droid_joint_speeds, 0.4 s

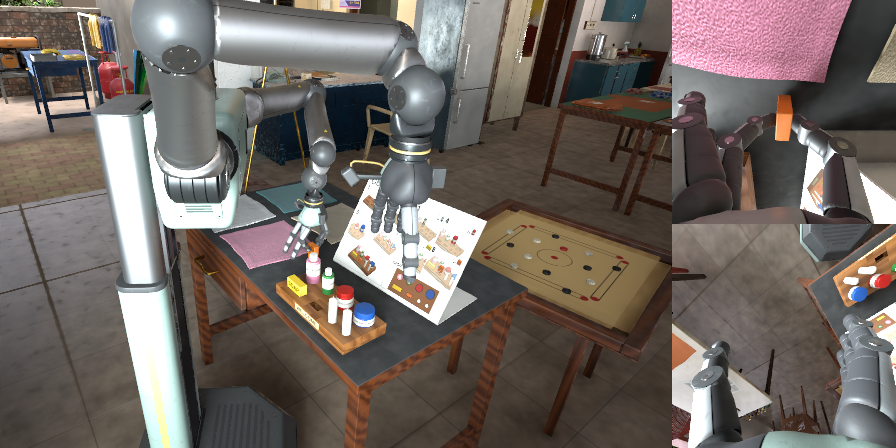R joints -1 138 10 109 -76 47 31, 410 -435 1219, 0 0 -100, 0 100 0, 126, tips 0 -75 145, 23 74 147, 0 74 147, -23 74 147. L joints 97 48 -126 137 -65 -19 24, 323 223 849, 1 0 -100, 86 51 1, 12, tips 0 15 145, 23 -90 139, 0 -14 147, -23 -89 140. Torso joints 752. Base. Camera 230 -1044 1565, 11 89 -45, 99 -11 4

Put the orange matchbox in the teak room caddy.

[0.00, 0.00, 0.00, 0.00, 0.00, 0.00, 0.00, 0.00, 0.000, 0.000, 0.000, 0.000, 0.000, 0.000, 0.000, 0.000, 0.000, 0.000, 0.000, 0.000, 0.16, 0.02, 0.09, 0.08, -0.11, 0.18, 0.09, 1.00, 0.000, 0.000, 0.000, 0.000, 0.011, 0.007, 0.000, 0.000, 0.000, 0.000, 0.016, 0.009, 0.000, 0.000, 0.000, 0.000]
